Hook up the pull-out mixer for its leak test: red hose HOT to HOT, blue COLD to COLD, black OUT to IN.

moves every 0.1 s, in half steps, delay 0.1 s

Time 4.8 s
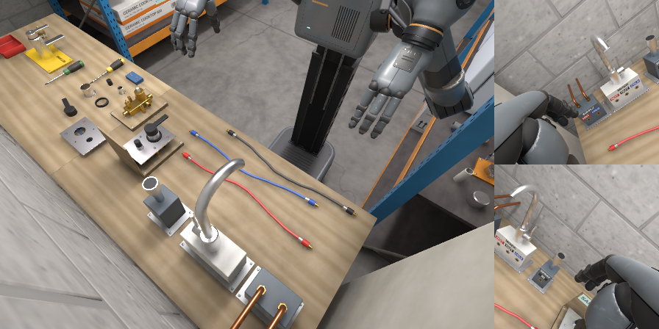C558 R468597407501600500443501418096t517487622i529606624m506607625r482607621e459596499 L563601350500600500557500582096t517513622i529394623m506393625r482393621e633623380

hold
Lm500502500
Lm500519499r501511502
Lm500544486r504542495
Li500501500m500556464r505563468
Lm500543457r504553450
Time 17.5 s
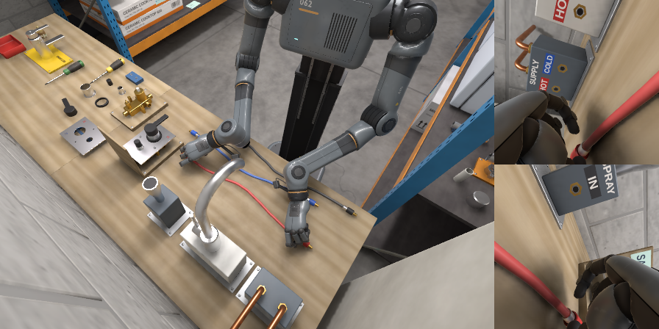C558 R441711388448579531426476437014t518525607i526567607m506544574r487540566e498667477 L543710309543579457542524587014t518475607i526433607m506456574r487460566e608663397

R500518500t500496501 L499520498t500504501
R501510502499500498500
hold
Lt503503502
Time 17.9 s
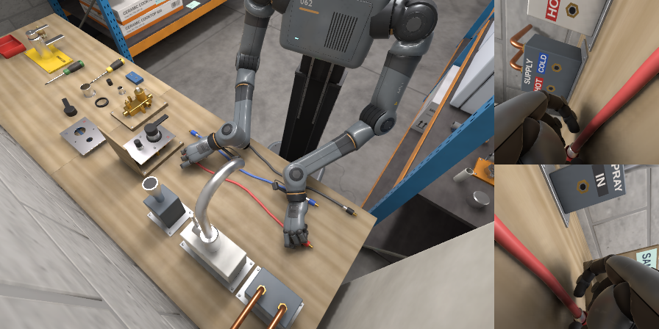C558 R441713389448580531426476437017t516524606i526571609m506544575r487540567e498667477 L542712309543580457542524587017t515476606i526429609m506456575r487460567e607662397

Rt502496502
Rt502495502 Lt504504503
Rt503495502
R498506501t502501502i500495500 L504508498t502498502i499505500
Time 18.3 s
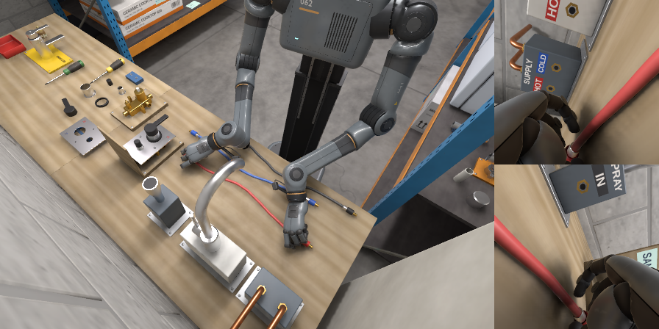C558 R441713388448580531426476437017t516524606i526571609m506544575r487540567e498667477 L542712309543580457543524587018t516477607i526429609m506456575r487460567e607662397

R498502501t501502501 L504504498t502497501
R498500501i499495500 L503500497i500505500
Rt501503501i500495500 Lt501497500i499505499
Ri500495500 Li500505500
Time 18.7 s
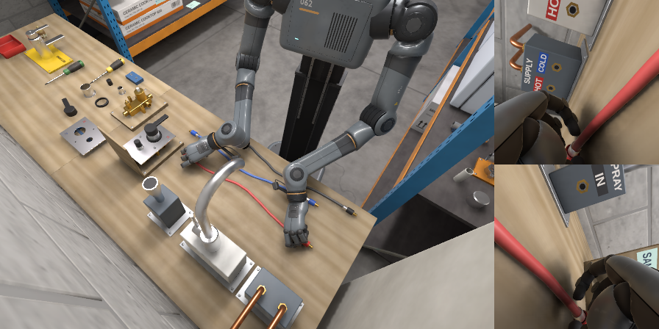C558 R441713389449580531426477437012t516526607i526565609m506544575r487540567e498667477 L542712309543580458542523587012t517474607i526435609m506456575r487460567e607663397

Rt501503500i500495500 Lt501498500i500505500
Rt501503500i500495500 Lt501497500i500505500
Rt501503500i500495500 Lt501497500i500505500
Rt500503500i499495500 Lt500497500i499505500
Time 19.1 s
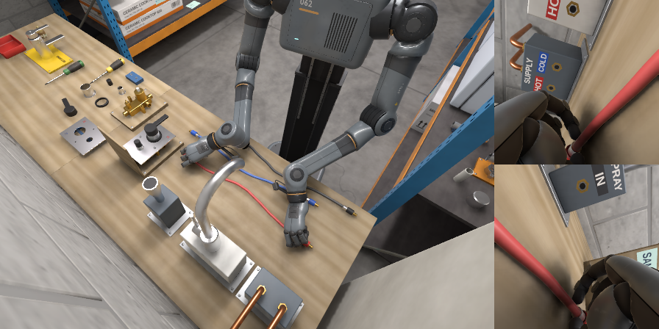C558 R441713389448580531426476437005t517529608i525559609m506544575r487540567e498667477 L542712309543580458542524587005t517471607i525441609m506456575r487460567e607663397

Rt500503500i499495500 Lt500497500i500505500
Rt500501500i500497500 Lt500501500i500501500
Rt501504498i500495497m500500499r500500499 Lt501496498i500505497m500500499r500500499
Rt502509495i499491493m500500497r500500497 Lt502490495i500510493m500500497r500500497
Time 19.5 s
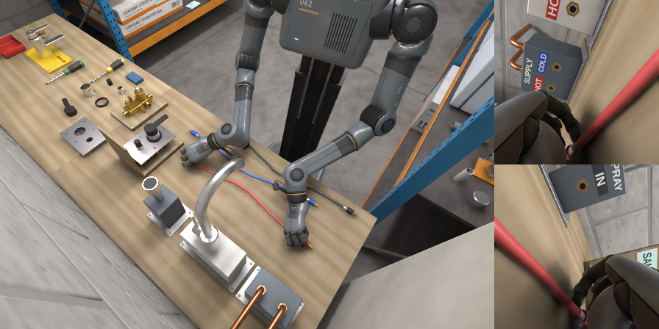C558 R441713389448580531426476437003t517531608i525556610m506544574r487540567e498667477 L542712309543580458542524587003t517470607i525444609m506456574r487460566e607663397

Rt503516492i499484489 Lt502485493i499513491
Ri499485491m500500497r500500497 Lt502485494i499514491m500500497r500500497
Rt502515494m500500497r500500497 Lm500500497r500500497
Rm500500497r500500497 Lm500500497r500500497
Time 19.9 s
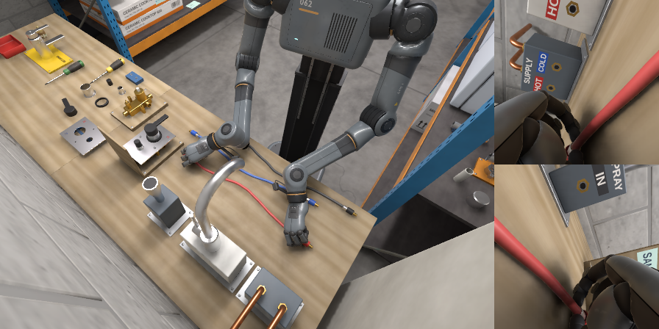C558 R441713389448580531426476437001t517532607i525555609m506544571r487540563e498667477 L542712309543580458542524587001t517468607i525445609m506456571r487460563e607663397

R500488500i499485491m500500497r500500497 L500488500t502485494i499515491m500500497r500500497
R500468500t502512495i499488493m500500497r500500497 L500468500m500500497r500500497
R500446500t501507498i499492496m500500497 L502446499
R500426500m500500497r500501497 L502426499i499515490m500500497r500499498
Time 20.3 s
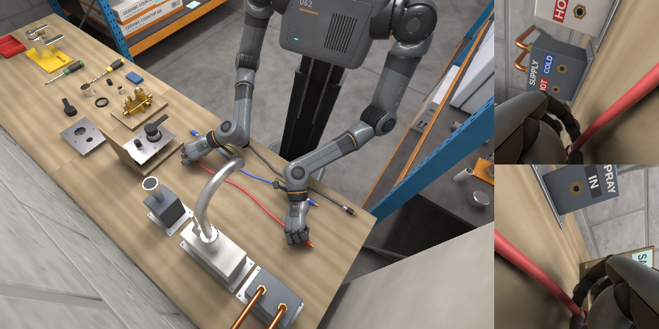C558 R441706388448580531426476437001t517532607i525555609m506544567r487540559e498667478 L542706309543580457543524587001t517468607i525445609m506456567r487460559e608663397

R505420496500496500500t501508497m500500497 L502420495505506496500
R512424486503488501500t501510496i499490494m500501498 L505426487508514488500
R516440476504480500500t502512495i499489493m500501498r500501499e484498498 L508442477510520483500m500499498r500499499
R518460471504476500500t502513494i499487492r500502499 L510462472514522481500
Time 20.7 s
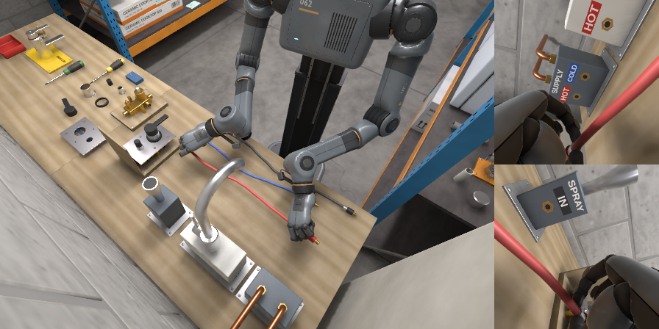C558 R443691385446579527432477431001t517532608i525554610m506545564r487541557e497667477 L544690306545579457552516584001t517468607i525445609m506456565r487458558e610662394

R519476468504474500500t502515493i499486491 L510476472515526479500
R521484467506474500500t503516493i499485490 L511484474513526479500e516480465
R523486467506472500500t503517492 L509488475514526481500
R523488467504472498500 L509492475514526481500
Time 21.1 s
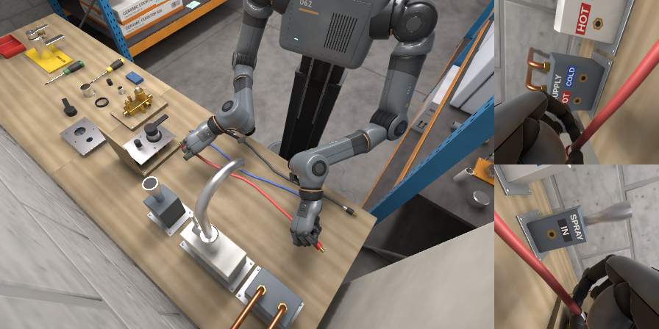C558 R447686378441578520447481418001t517532608i525554609m506545563r486543556e494666477 L546686300548576457568498573001t517468607i525445609m506455563r487458557e613658387

R524490464504472498500i499484489 L508492473514528481500
R528490462504472500500 L507492475514528481500
R529490460504472500500 L505492476515528483500
R530492459504472498500 L503494477513530484500
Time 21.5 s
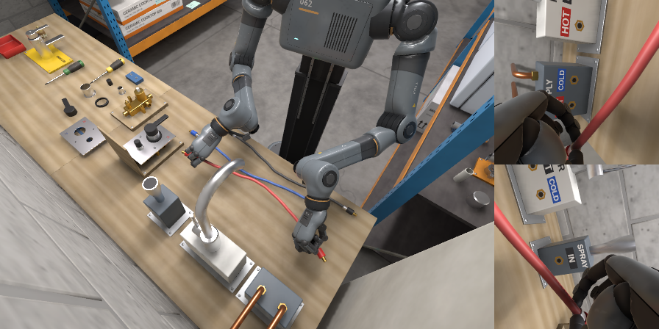C558 R453684369438578510465484408001t517532608i525554609m506545563r486543556e491665475 L547684295549574454581481556001t517468607i525445609m506455563r487458557e614653381

R533492456506470498500 L502494480512530486500
R537492454506468498500 L501496482512530486500
R540494451504468500500 L497496482512532486500
R545498446504468500500 L493498483510534487500
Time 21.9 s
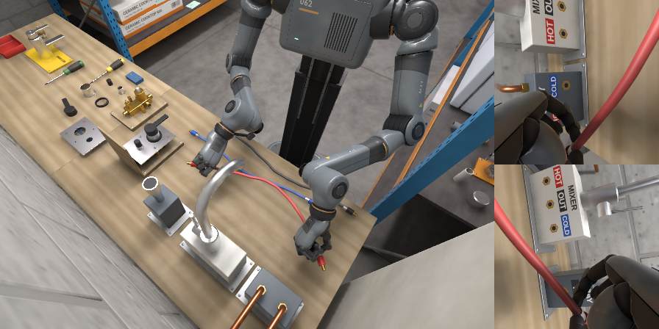C558 R461683359438578498488488402001t517532608i525554609m506545563r486543556e488664470 L547684290546573449588468534001t517468607i525445609m506455563r487458557e616648375

R548498443506468498500 L492500486508534488500
R551500440506466498500 L489502489507532491500
R555500435506466498500 L487504490505534491500
R558502432506466498500 L484506492503534492500
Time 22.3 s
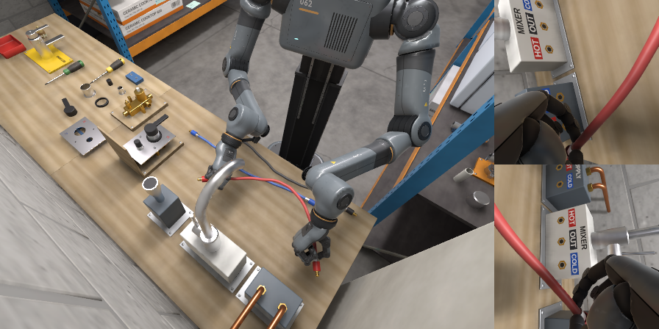C558 R472683345440579487512493401001t517532608i525554609m506545563r486543556e486662461 L544684287538572441591459509001t517468607i525445609m506455563r487458557e616644370

R563504428506464500500 L481508497501534493500
R565508427506464500500 L478510499498536494500
R568508426506464498500 L476512499496536495500
R568508426504464498500 L475512502496534495500
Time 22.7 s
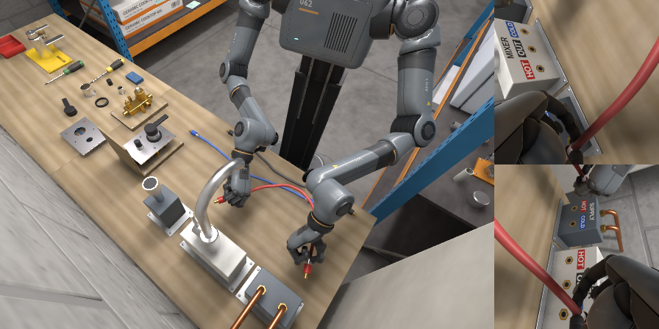C558 R486685329446580476537497407001t517532608i525554609m506545563r486543556e485658448 L539686286524569432588455485001t517468607i525445609m506455563r487458557e616642368

R568508426504466498500 L473512503496532495500
R567510426506468498500e500462428 L472514505493532494500
R558510437506472498500e489456433 L476512504494528496500
R542506454504478498500e490462450 L482508503495520498500
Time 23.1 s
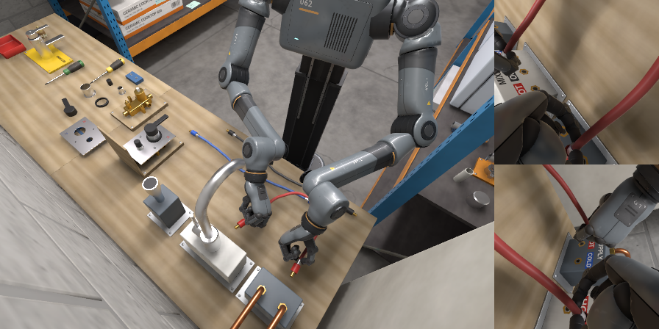C558 R500687313453582467558501419001t517532608i525554609m506545563r486543556e485650432 L533689287510565425581450468001t517468607i525445609m506455563r487458557e615641367

R525504472502488499500e497476471 L488504503497512497500
Re500492489
R502498499499498498500
hold
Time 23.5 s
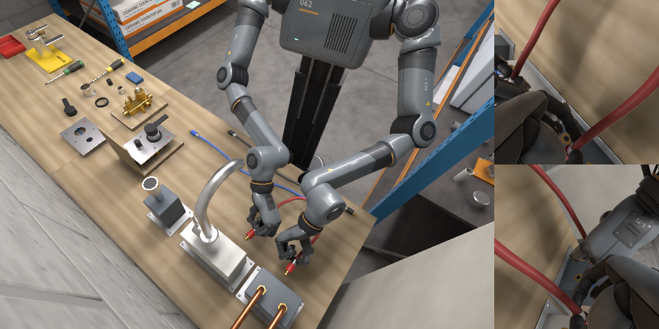C558 R503687309455582465563501422001t517532608i525554609m506545563r486543556e484647428 L531689287507564424578449464001t517468607i525445609m506455563r487458557e614640366

hold
hold
R499518503498498501500 L510514492
R496536502e495500504 L519528483
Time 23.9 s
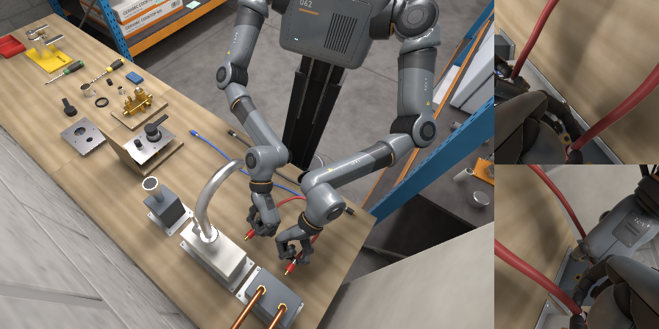C558 R503688309455582464563500423001t517532608i525554609m506545563r486543556e484648429 L532691286507564424578449464001t517468607i525445609m506455563r487458557e614640366

R492550501499498503500e490496502 L524538479
R491552499496496502500e496500502 L524542475
R491546499498496501500 L519536477
R490530498 L509522481
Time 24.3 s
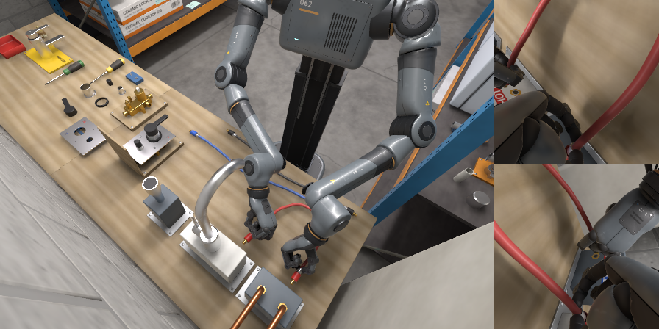C558 R501699309455581462565500424001t517532608i525554609m506545563r486543556e484648429 L537699281507564424578449464001t517468607i525445609m506455563r487458557e614641367

R490514491498498501500 L497510484
R488506488 L491504484
R489502485 L490500487
R490500487 L491498489
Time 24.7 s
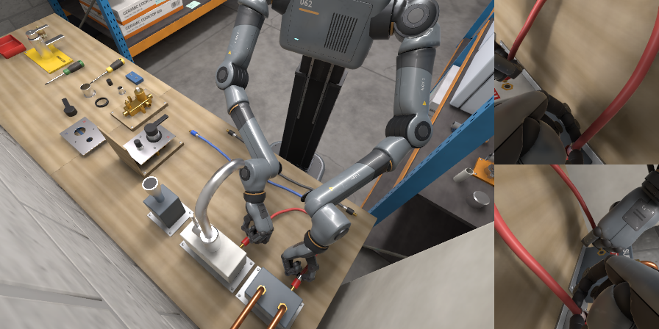C558 R499701306455580461566500424001t517532608i525554609m506545563r486543556e485646427 L535701277507564424578449464001t517468607i525445609m506455563r487458557e610640366

R492500490 L492500490
R494498492 L492498490
R492498492 L492498492
R492498490 L492498492
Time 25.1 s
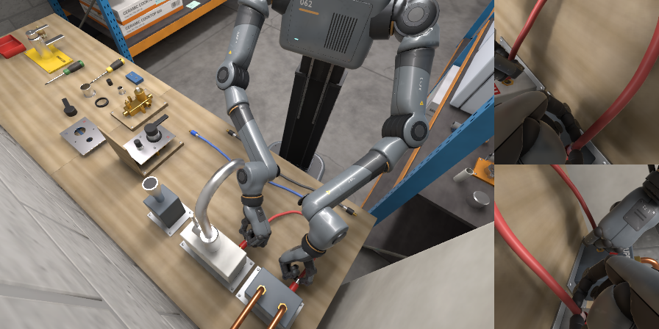C558 R498701305455581461565500424001t517532608i525554609m506545563r486543556e485645425 L534701276507564424578449464001t517468607i525445609m506455563r487458557e606638365

R486500488 L489500489
R482502488 L486500487
R482502488
L488502492
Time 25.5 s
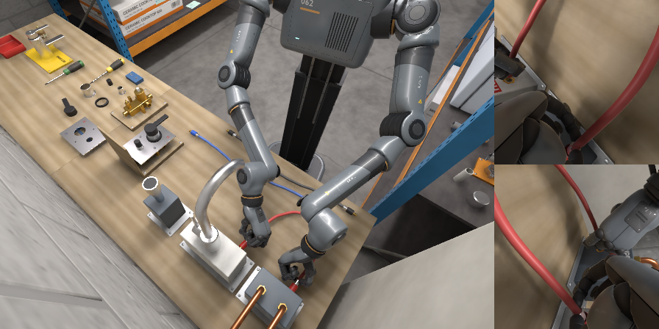C558 R498702304455581461566500424001t517532607i525554609m506545563r486543556e486645425 L533700275507564424578449464001t517468607i525445609m506455563r487458557e604638364

R482500488
hold
hold
hold
R484500487
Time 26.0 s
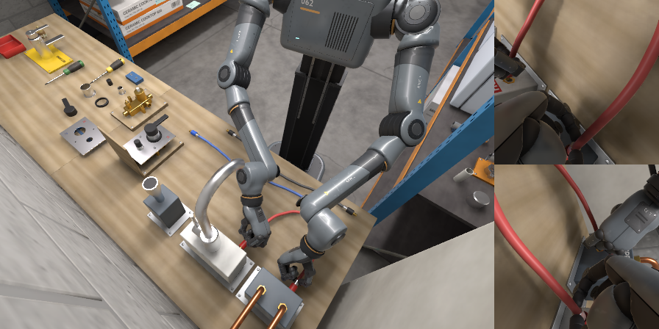C558 R497701305455580461565500424001t517532607i525554609m506545563r486543556e485645425 L533700275507564424578449464001t517468607i525445609m506455563r487458557e604638364

hold
R485500489 L492502492
R495500498 L495502493
R502498506 L498502496
R508502508
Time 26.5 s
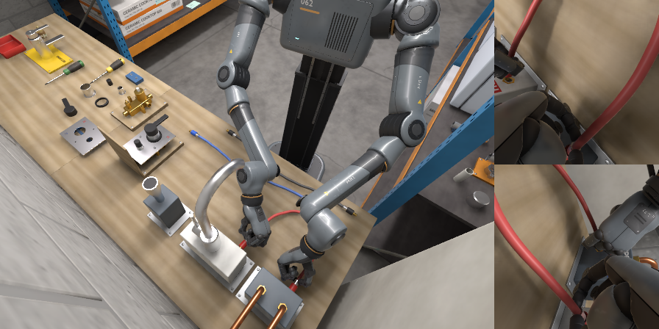C558 R497701305455580461565500424001t517532607i525554609m506545563r486543556e485646426 L533701275507564424578449464001t517468607i525445609m506455563r487458557e605638364

R511504506502500499500 L498498496
R506504498
R493502488
R484502483 L492500492
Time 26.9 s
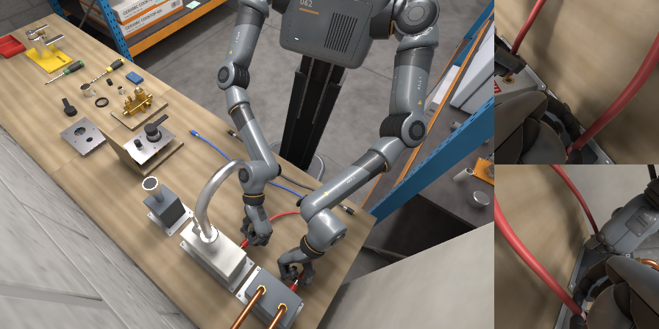C558 R498702305455581461565500424001t517532607i525554609m506545563r486543556e486645426 L533700275507564424578449464001t517468607i525445609m506455563r487458557e605638364

R484502483 L490500491
R483500485 L490498491
hold
hold
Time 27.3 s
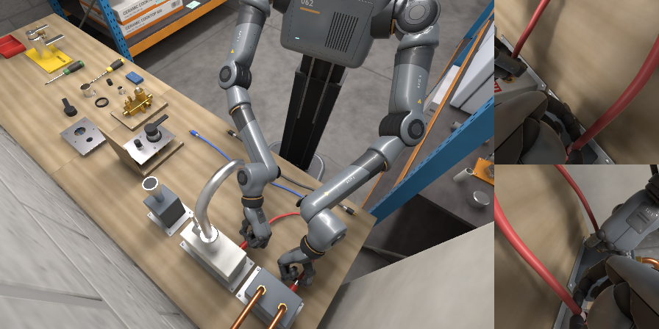C558 R498702304455581461565500424001t517532607i525554609m506545563r486543556e486644424 L533700275507564424578449464001t517468607i525445609m506455563r487458557e603637364

R493498499 L494502496
R502496510 L497500497
R504496514 L497500499
R501494513
